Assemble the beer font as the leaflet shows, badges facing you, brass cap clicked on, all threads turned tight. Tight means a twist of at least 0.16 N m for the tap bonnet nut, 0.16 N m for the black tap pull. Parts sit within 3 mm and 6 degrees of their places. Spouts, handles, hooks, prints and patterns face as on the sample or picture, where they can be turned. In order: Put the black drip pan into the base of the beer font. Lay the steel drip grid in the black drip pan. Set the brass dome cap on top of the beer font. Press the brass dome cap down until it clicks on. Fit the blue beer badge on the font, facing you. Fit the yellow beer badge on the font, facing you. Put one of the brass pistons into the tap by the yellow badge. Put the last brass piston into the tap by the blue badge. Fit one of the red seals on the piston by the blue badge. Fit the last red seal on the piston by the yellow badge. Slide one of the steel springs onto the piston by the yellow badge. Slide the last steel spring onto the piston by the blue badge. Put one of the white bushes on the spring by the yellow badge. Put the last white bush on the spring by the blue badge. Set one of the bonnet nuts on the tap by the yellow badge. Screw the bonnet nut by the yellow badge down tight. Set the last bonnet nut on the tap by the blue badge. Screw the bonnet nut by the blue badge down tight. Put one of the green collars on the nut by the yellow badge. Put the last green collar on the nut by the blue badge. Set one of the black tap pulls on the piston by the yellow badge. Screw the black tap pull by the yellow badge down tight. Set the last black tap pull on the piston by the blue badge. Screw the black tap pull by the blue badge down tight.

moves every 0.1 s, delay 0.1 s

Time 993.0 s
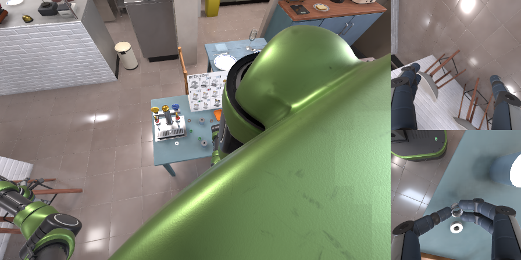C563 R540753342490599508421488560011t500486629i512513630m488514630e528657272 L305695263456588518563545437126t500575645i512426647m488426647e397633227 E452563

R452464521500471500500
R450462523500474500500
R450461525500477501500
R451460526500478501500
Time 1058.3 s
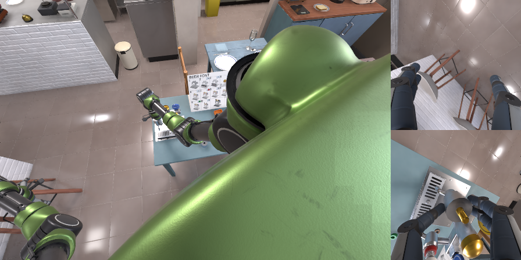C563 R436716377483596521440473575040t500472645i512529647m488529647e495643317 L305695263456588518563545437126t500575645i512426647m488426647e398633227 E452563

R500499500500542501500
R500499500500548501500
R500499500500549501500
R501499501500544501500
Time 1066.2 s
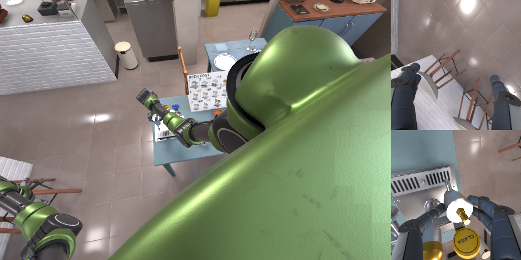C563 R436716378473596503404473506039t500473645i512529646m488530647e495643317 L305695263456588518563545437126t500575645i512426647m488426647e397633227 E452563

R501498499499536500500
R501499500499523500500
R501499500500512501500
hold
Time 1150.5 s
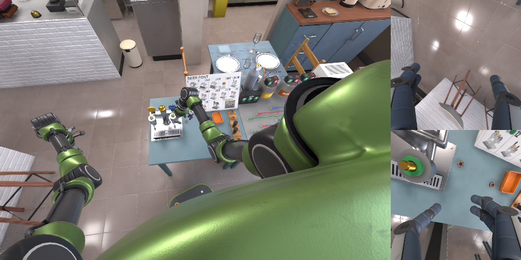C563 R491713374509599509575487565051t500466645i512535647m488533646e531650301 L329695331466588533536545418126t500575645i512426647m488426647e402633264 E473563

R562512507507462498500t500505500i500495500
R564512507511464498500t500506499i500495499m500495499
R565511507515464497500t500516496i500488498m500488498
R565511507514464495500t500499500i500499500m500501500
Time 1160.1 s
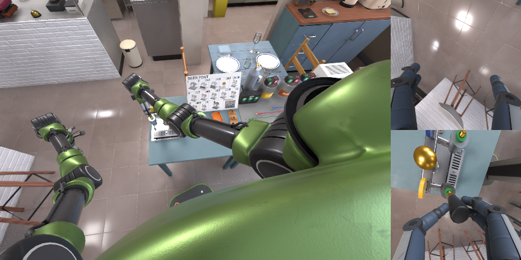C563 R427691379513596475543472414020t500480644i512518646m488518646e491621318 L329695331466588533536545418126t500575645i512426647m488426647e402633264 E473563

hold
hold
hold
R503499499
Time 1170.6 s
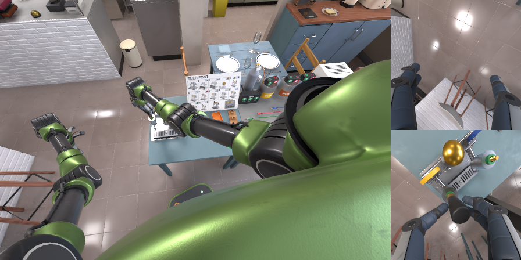C563 R428696379526596491589472465029t500476645i512522647m488523646e491620319 L329695331466588533536545418126t500575645i512426647m488426647e402633264 E473563

R502499496500431500500
R502499497500428500500
R503499497500428500500
R503498497500428500500
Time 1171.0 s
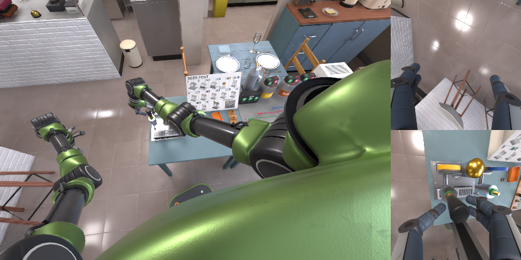C563 R428696378524596515582471550037t500472645i512527647m488526647e491619319 L329695331466588533536545418126t500575645i512426647m488426647e402633264 E473563

R504498497500428500500
R505498497500428500500
R505498498500428500500
R505498499500428499500
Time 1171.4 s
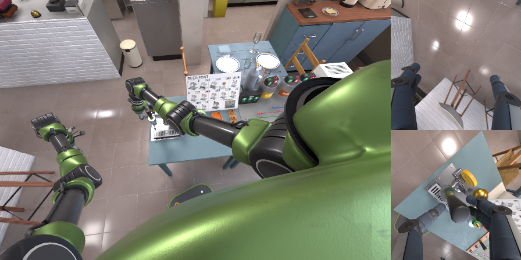C563 R428696378507596528524471593037t500472645i512527647m488526647e490618320 L329695331466588533536545418126t500575645i512426647m488426647e403633264 E473563

R505498499500428499500
R505499499500428499500
R504499500500428499500
R504498500501428499500
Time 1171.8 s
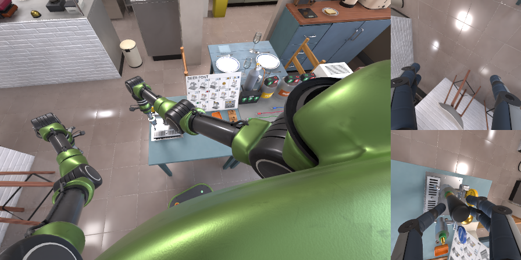C563 R429696378484596523444472578037t500472645i512527647m488526647e489617321 L329695331466588533536545418126t500575645i512426647m488426647e402633264 E473563

R503498501501428499500
R503499500501428499500
R502498501500428499500
R502498501501427499500
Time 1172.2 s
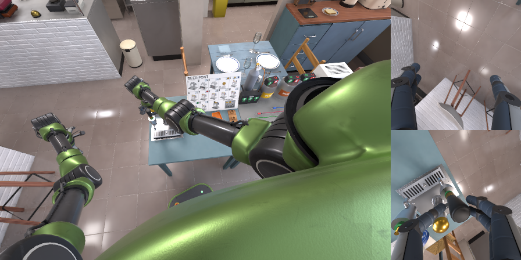C563 R429696379472596500404472497037t500472645i512527647m488526647e489617320 L329695331466588533536545418126t500575645i512426647m488426647e402633264 E473563

R502498501501427499500
R501499501501428499500
R500499500501428499500
R500499500501428500500
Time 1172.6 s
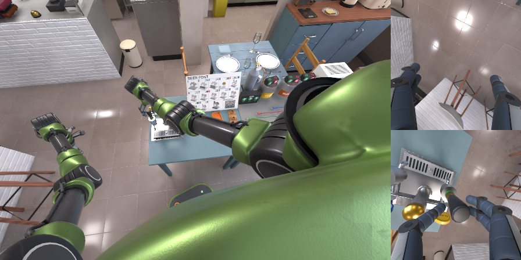C563 R428696379483596478441472424037t500472645i512527647m488526647e489618320 L329695331466588533536545418126t500575645i512426647m488426647e402633264 E473563

R500499499501428500500
R500499499501430500500
R500498500501438500500
R500498500501450500500
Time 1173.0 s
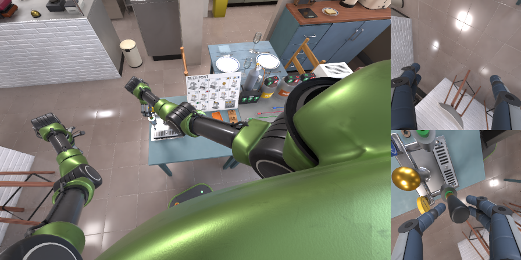C563 R428696379503596472509472404037t500472645i512527647m488526647e490620319 L329695331466588533536545418126t500575645i512426647m488426647e402633264 E473563

R501498500501468500500
hold
hold
hold
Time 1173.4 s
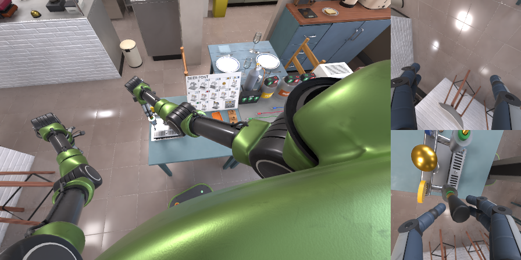C563 R428696379513596476543473414037t500472645i512527647m488526647e491620319 L329695331466588533536545418126t500575645i512426647m488426647e403633264 E473563

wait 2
Rt500504500i500495499m500496500
R502499498500501500500i500494499m500495500
Rt500504500m500495500
R502499498500502501500t500504500i500495500m500495500
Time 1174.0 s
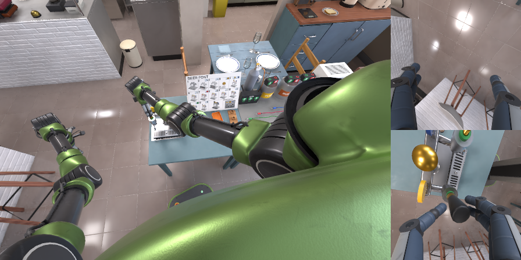C563 R428696379512596476542473413029t500476645i512522646m488522647e491620319 L329695331466588533536545418126t500575645i512426647m488426647e402633264 E473563

Rt500504500i500496500m500495500
R503499499500504500500t500504500i500496500m500495500
R503499500500514500500t500499500i500499500m500495500
R504499500500528500500t500505498i500496499m500496498
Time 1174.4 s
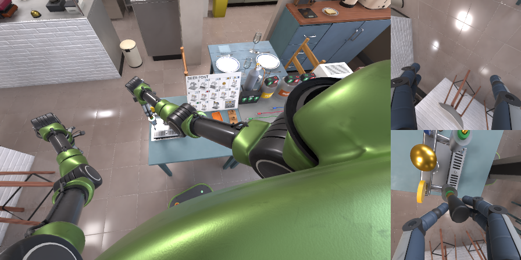C563 R428696379511596475539473412024t500478645i512520646m488519647e491620319 L329695331466588533536545418126t500575645i512426647m488426647e402633264 E473563

R504499499499546501500t500512495i500492497m500492496
R505499499499560501500t500518493i500488496m500488495
R505499499499569500500t500516494
R505498498500572500500
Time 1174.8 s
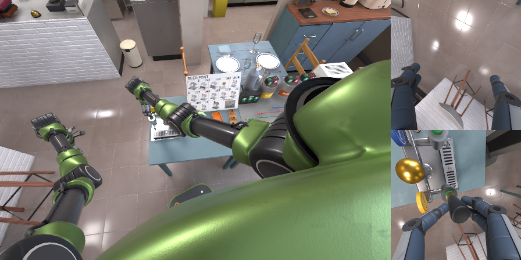C563 R429696379495596472486472405021t500480644i512518646m488518646e491620319 L329695331466588533536545418126t500575645i512426647m488426647e403633264 E473563

R505498497500572500500m500488496
R504498497500572500500
R504498497499572500500
R503498496499572500500
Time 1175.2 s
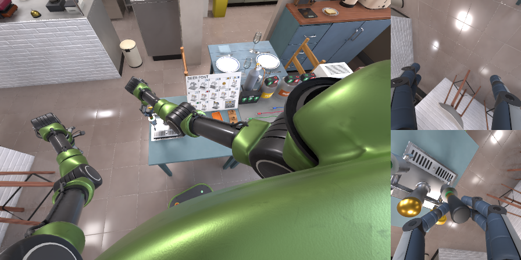C563 R429696378475596488413472459020t500480644i512518646m488518646e490618319 L329695331466588533536545418126t500575645i512426647m488426647e402633264 E473563

R503498496499572501500
R502498496499572501500
R502498496499572501500
R501498496499572500500
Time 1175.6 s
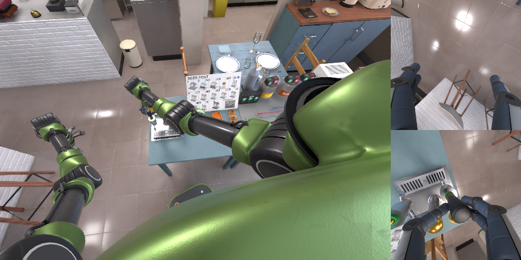C563 R429696378473596509409472530020t500480644i512518646m488518646e489617320 L329695331466588533536545418126t500575645i512426647m488426647e402633264 E473563

R501498497499572500500
R500498498499572501500
R500498498500572501500
R500498499500572501500
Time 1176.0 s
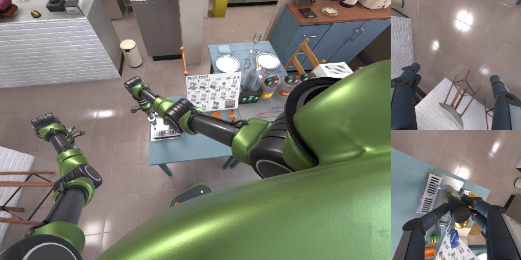C563 R428696378490596526464472589020t500480644i512518646m488518646e489617321 L329695331466588533536545418126t500575645i512426647m488426647e403633264 E473563

R500498499499572501500
R500498500499573501500
R500498500500573501500
R500498500500572501500
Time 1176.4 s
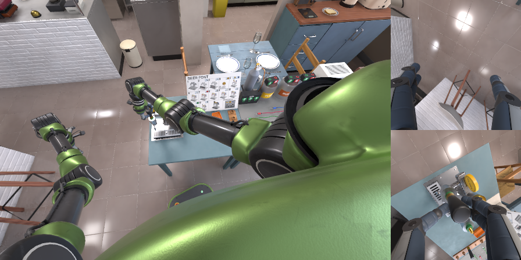C563 R428696378516596523554472579020t500480644i512518646m488518646e490617321 L329695331466588533536545418126t500575645i512426647m488426647e403633264 E473563

R500498500500572501500
R501498501500572501500
R502498501500572501500
R502498502500570501500
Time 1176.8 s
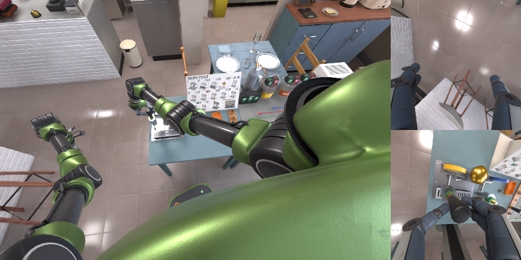C563 R428696378528596505594472519020t500480644i512518646m488518646e491619320 L329695331466588533536545418126t500575645i512426647m488426647e403633264 E473563

R502498501500562501500
R502498501500550501500
R502498499501532501500
Rt500514496i500488496
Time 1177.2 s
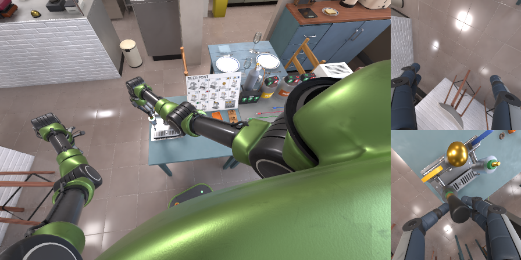C563 R428696379524596486584472453020t500480644i512518646m488518646e491620319 L329695331466588533536545418126t500575645i512426647m488426647e403633264 E473563

hold
hold
R502499499
hold
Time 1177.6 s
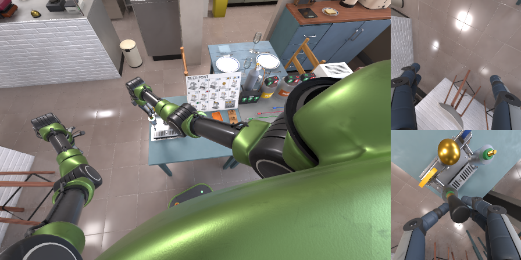C563 R428696379523596485580473446020t500480645i512518646m488518646e491621319 L329695331466588533536545418126t500575645i512426647m488426647e403633264 E473563

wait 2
Rt500511496i500491497m500490497
R503498499500499500500t500504499i500497499m500497499
Rt500499500i500501500m500501500
R502498498500496500500t500498500i500502500m500502500
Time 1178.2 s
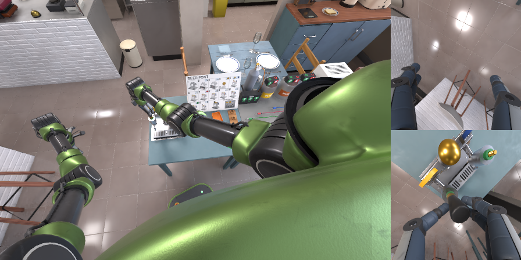C563 R428696379523596486581473447022t500479645i512519646m488519646e491620319 L329695331466588533536545418126t500575645i512426647m488426647e403633264 E473563

R502499498500486500500t500497500i500503500m500503500
R502499497500472500500t500496500i500504500m500504500
R502499496500454499500t500494500i500506500m500507500
R502498496500440499500t500496500
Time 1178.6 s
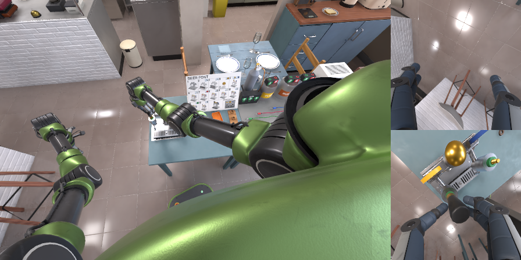C563 R428696379527596493592472472031t500475645i512523646m488523647e491620319 L329695331466588533536545418126t500575645i512426647m488426647e402633264 E473563

R502498496500431500500
R502499496500428500500m500501500
R503499497500428500500
R503499497500428500500
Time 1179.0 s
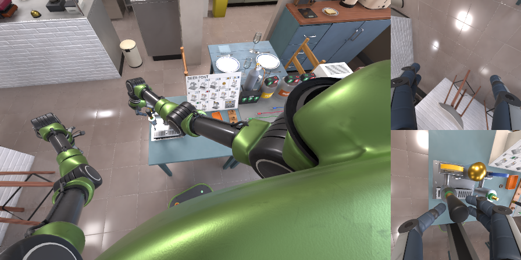C563 R428696378524596515581471550037t500473645i512526646m488527647e490619320 L329695331466588533536545418126t500575645i512426647m488426647e402633264 E473563

R504498497500428500500
R504498497500428500500
R505498498500428500500
R505499498500428500500
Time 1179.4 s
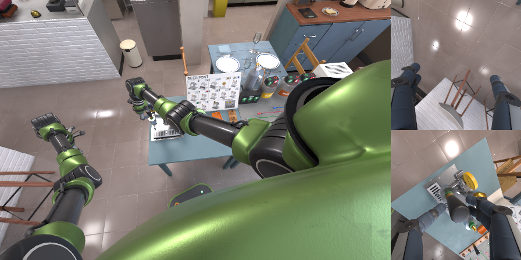C563 R428696378504596528514471595037t500473645i512526646m488527647e490618320 L329695331466588533536545418126t500575645i512426647m488426647e402633264 E473563

R505499499500428499500
R505499499500428499500
R504498500501428499500
R504498500501428499500
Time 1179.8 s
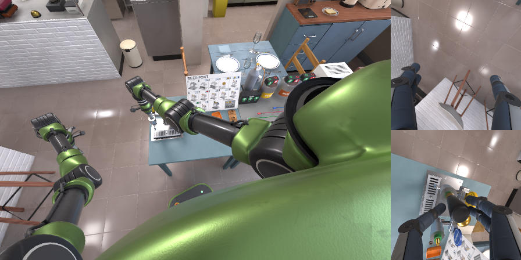C563 R429696378479596519429472564037t500473645i512527646m488527647e489617321 L329695331466588533536545418126t500575645i512426647m488426647e402633264 E473563

R504498500501428499500
R503498501500428499500
R503499501500428499500
R502499501501428499500
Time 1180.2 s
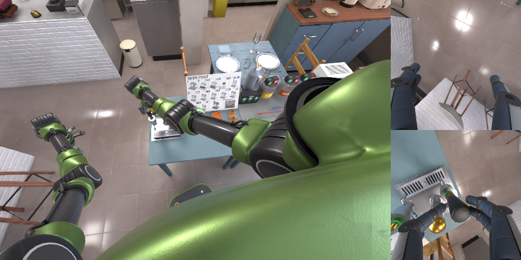C563 R429696379472596496405472487037t500473645i512527646m488527647e489617320 L329695331466588533536545418126t500575645i512426647m488426647e402633264 E473563

R501499501501427499500
R500498501501427500500
R500498500501428500500
R500499500501428500500
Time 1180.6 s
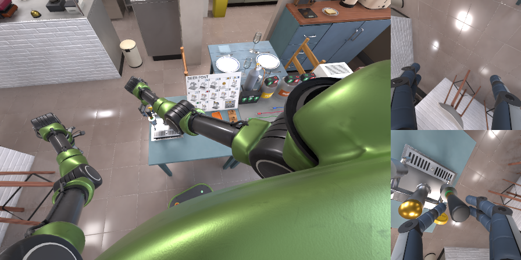C563 R428696379483596478441472424037t500473645i512527646m488527647e490618320 L329695331466588533536545418126t500575645i512426647m488426647e403633264 E473563

R500499499501428499500
R500499500502430500500
R500499499502438500500
R501499499501450500500
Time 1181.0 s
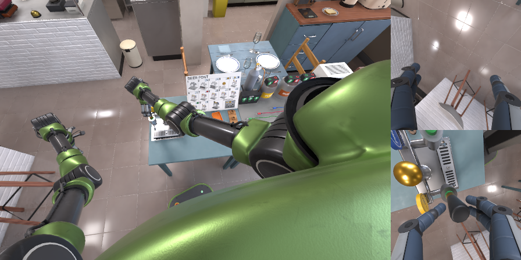C563 R428696379507596473524473407037t500473645i512527646m488527647e490620319 L329695331466588533536545418126t500575645i512426647m488426647e403633264 E473563

R501498499501468500500
hold
hold
hold
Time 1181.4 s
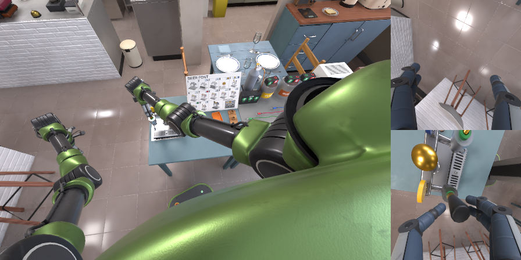C563 R428696379512596476543473414037t500473645i512527646m488527647e491620319 L329695331466588533536545418126t500575645i512426647m488426647e402633264 E473563

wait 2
Rt500503500i500496500m500496500
R502499499500501500500t500504500m500495500
Ri500496500m500495500
R502499499500502500500t500504500i500496500m500495500
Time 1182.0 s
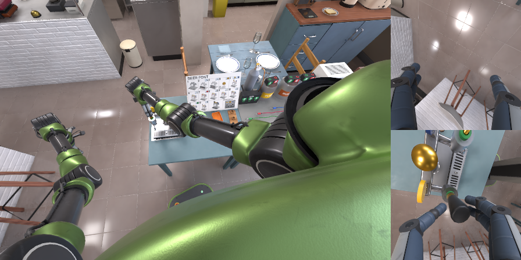C563 R428696379512596476542473413030t500476645i512523646m488523647e491620319 L329695331466588533536545418126t500575645i512426647m488426647e402633264 E473563

Rt500504500i500496500m500495500
R503499499500504500500i500496500m500495500
R503498499500514500500t500501500i500496500m500499500
R504498499500528501500t500499500i500499500
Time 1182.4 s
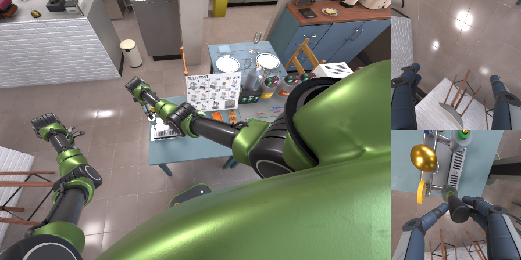C563 R428696379511596475539473412024t500478645i512520646m488519647e491620319 L329695331466588533536545418126t500575645i512426647m488426647e402633264 E473563

R504499499499546501500t500506498i500497499m500495498
R505499499499560501500t500513495i500493497m500489496
R505499499499569500500t500518493i500489496m500486495
R505498498500572500500t500516494i500489496m500486495
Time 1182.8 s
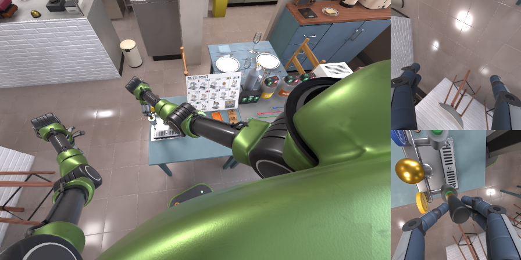C563 R429696379496596472486472405021t500480644i512518646m488519646e490620319 L329695331466588533536545418126t500575645i512426647m488426647e402633264 E473563

R504498498500572500500
R504498497500572500500
R504498497499572500500
R503498496499572501500
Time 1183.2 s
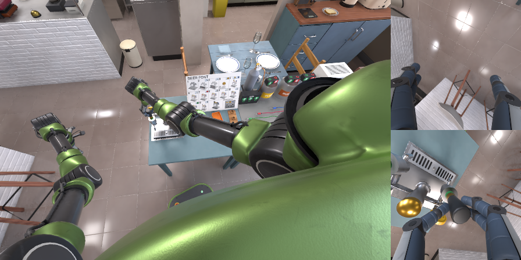C563 R429697379476596486418472449021t500481644i512518646m488519646e489618320 L329695331466588533536545418126t500575645i512426647m488426647e402633264 E473563

R503498496499572501500
R502498496499572500500
R502498496499572500500
R501498497499572500500
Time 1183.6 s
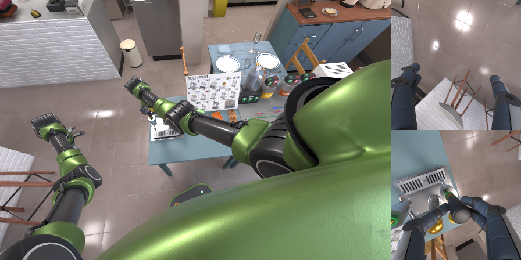C563 R429697378474596509409472530021t500481644i512518646m488519646e489616320 L329695331466588533536545418126t500575645i512426647m488426647e402633264 E473563

R501498497500572501500
R501498497500572501500
R501498498499572501500
R500498499499572501500
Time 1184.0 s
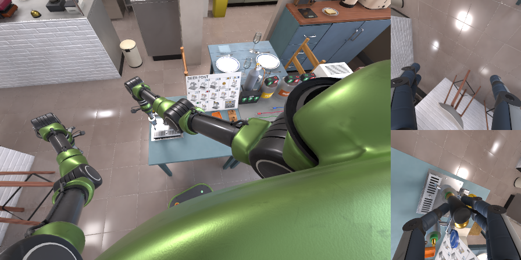C563 R428697378490596527464472589021t500481644i512518646m488519646e489617320 L329695331466588533536545418126t500575645i512426647m488426647e403633264 E473563

R500498499499573501500
R500498499500573501500
R500498500500572501500
R500498500500572501500
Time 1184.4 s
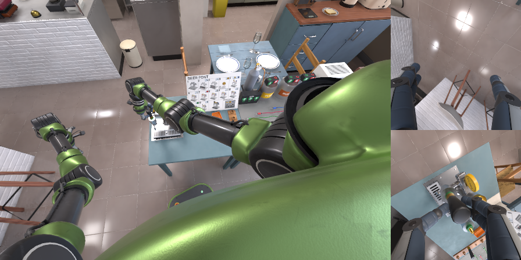C563 R428697378514596525545472584021t500481644i512518646m488519646e490617320 L329695331466588533536545418126t500575645i512426647m488426647e403633264 E473563

R501498501500572501500
R501498501500572501500
R502498501500572501500
R502498501500570501500
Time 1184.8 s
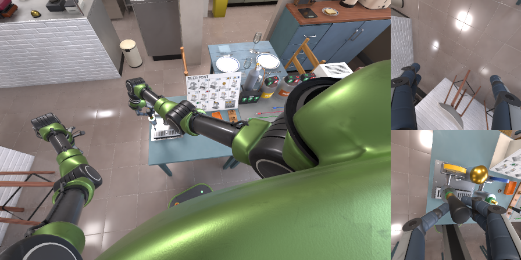C563 R428697378528596505594472520021t500480644i512518646m488519646e490619320 L329695331466588533536545418126t500575645i512426647m488426647e403633264 E473563

R502498501500562501500
R501498501501550501500
R501498500501532501500
hold
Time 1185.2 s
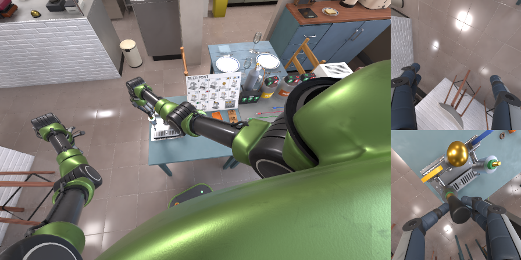C563 R428697379524596486584472453020t500481644i512518646m488519646e491620319 L329695331466588533536545418126t500575645i512426647m488426647e403633264 E473563

hold
hold
hold
hold
hold
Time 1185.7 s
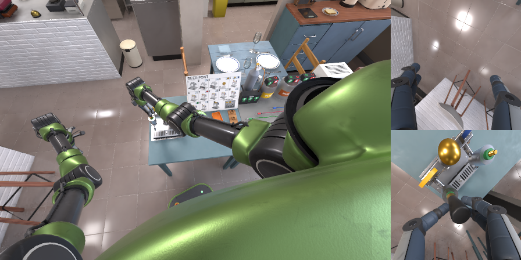C563 R428697379523596485580473447020t500481644i512518646m488519646e491620319 L329695331466588533536545418126t500575645i512426647m488426647e403633264 E473563

R503497498
Rt500514495i500489496m500486495
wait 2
Rt500511496i500492497m500489496
R502498499500499500500t500504499i500497499m500496499
Rt500499500i500501500m500501500
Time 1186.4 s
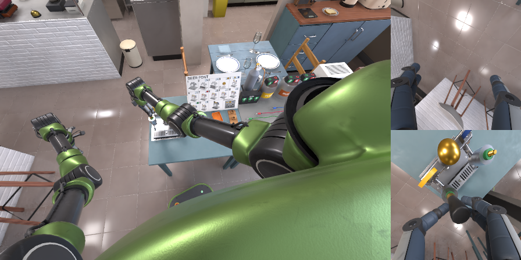C563 R428697379523596485580473447021t500480644i512518646m488519646e491621318 L329695331466588533536545418126t500575645i512426647m488426647e403633264 E473563

R502498499500497500500t500498500i500502500m500502500
R502498498500486500500t500497500i500503500m500503500
R502498497500473500500t500497500i500504500m500504500
R502499496500456500500t500495500i500506500m500506500
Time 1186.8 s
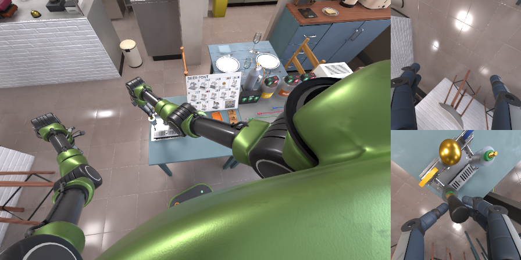C563 R428696379524596487585473455027t500477645i512520646m488521646e491620319 L329695331466588533536545418126t500575645i512426647m488426647e403633264 E473563

R502499496500443499500
R502499496500435500500t500498501
R502499496501432500500t500499501i500502501
R503499496500431500500
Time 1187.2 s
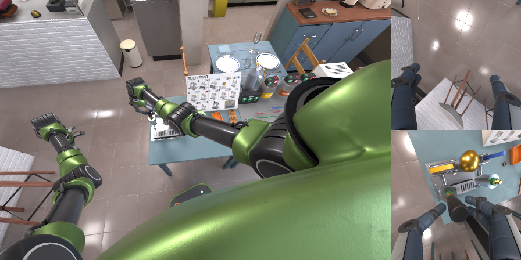C563 R428696378527596508592472527036t500473645i512526646m488526647e491620319 L329695331466588533536545418126t500575645i512426647m488426647e403633264 E473563

R504499497500431500500i500501500
R504498497500431500500
R504498497500431500500
R504498498500431500500
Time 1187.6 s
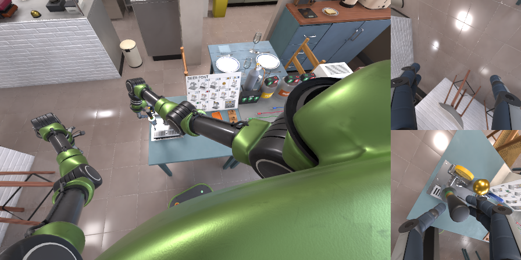C563 R428697378515596524550472582037t500472646i512527646m488527647e490619320 L329695331466588533536545418126t500575645i512426647m488426647e402633264 E473563

R505498499500431499500
R505499499500431499500
R505499499500431499500
R504499499500431500500
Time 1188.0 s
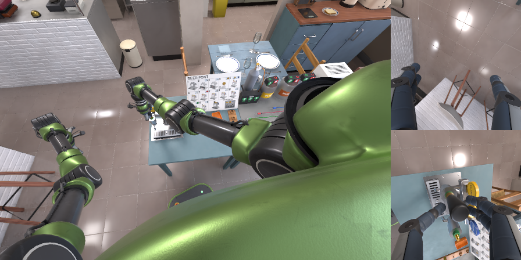C563 R429697378489596526463472589037t500472646i512527646m488527647e489617321 L329695331466588533536545418126t500575645i512426647m488426647e402633264 E473563

R504498500501432500500
R504498500501432499500
R504498501501431499500
R503498501501431499500
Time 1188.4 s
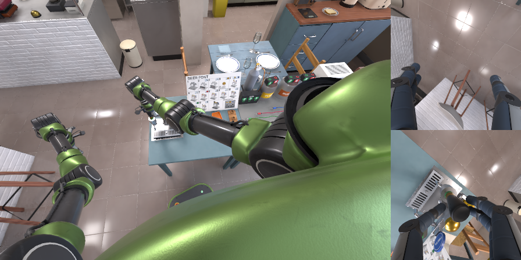C563 R429696378475596513414472542037t500472646i512527646m488527647e489617320 L329695331466588533536545418126t500575645i512426647m488426647e402633264 E473563

R502499501500431499500
R502499501501431499500
R501499501501431499500
R501499500501431500500
